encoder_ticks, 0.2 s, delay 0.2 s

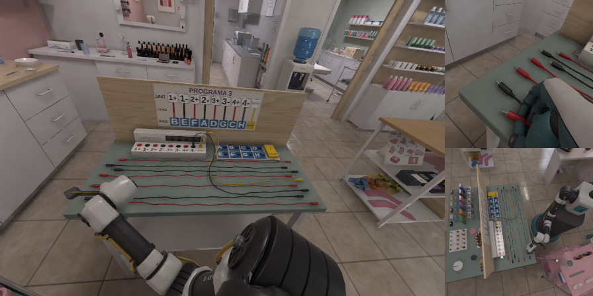R joints 23 -2 103 -8 -76 44, 581 -224 -5, 25 32 -91, 80 -60 1, 0, tips 17 36 104, 19 57 107, 7 43 72, -10 40 64, -21 39 58. Torso joints 244. Base. Head -62 34. Camera 95 -81 574, 31 -73 -60, -88 -46 11
2315,2027,3220,1960,1183,2544,0,17,36,104,19,57,107,7,43,72,-10,40,64,-21,39,58,244,0,0,2048,1337,2435

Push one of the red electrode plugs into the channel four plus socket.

2336,2026,3238,1953,1140,2526,0,22,63,86,25,31,87,7,43,69,-10,40,60,-20,40,54,244,0,0,2048,1338,2435
